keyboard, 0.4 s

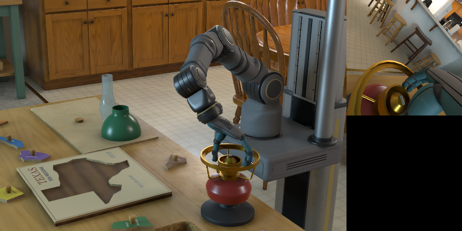R 144 570 1261, -1 100 -1, 93 1 -36, 64, tips 13 1 105, 18 78 105, 4 78 105. Base. Camera 720, 0 34 94, 100 -1 0

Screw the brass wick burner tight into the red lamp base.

> a1 f1 q6
